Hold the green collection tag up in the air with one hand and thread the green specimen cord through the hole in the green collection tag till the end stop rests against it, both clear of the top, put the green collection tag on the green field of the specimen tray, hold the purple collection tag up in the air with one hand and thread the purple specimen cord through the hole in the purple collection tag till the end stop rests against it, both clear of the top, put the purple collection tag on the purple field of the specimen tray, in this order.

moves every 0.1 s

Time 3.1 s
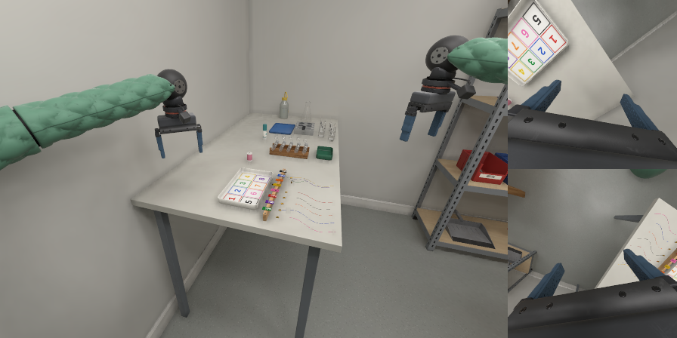C528 R624559407500600500407500463110e677518292 L441578420500600500407500463110e370541316

R500498498500500500460 L499498498
R497500500500499500460
R491503502500498500460
R483509506500495500460 L500499499
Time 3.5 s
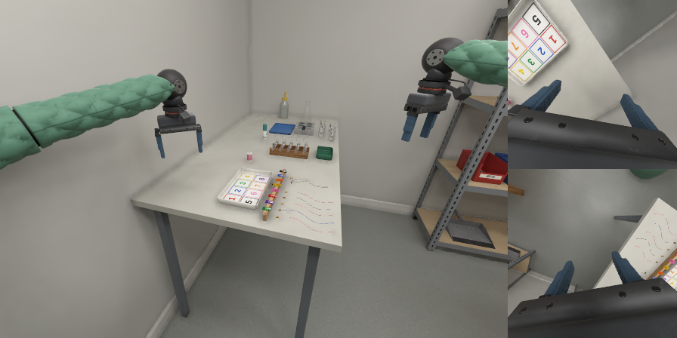C528 R622560408500600500408500462070e677518294 L441578420500600500407500462110e370541316

R474514511500492500460
R468518514500491500465e482484528
R466519515501490500500e473461525
R464518516501489500500e470463529
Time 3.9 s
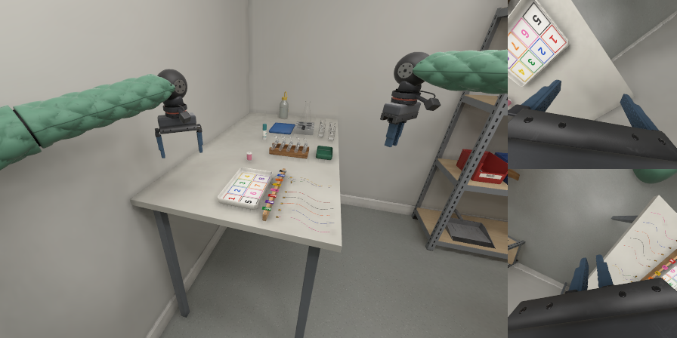C528 R608569415501600500414500448016e671511302 L441578420500600500407500463110e370541316

R461519517501489500500e471477535
R460523519501489501500e471487539
R459524520500488501500
R458524520500487501500
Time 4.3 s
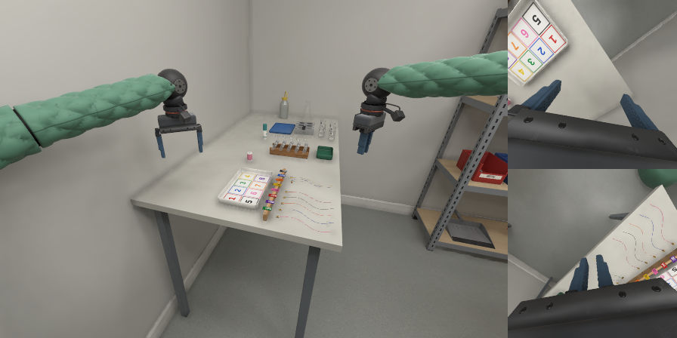C528 R591579424500600499425500434016e659503316 L441578420500600500407500462110e371541316

R454525521501486501500
R454525521501487501500
R455524521501487500500
R455524521501486500500
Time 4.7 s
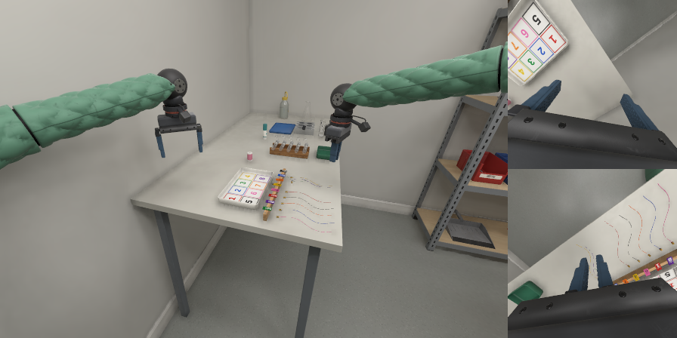C528 R574589432500600499437500422016e645500332 L441578420500600500407500462110e371541316

R455524521501486501500
R454525522501487501500
R455525522501487500500
R456524521501487500500
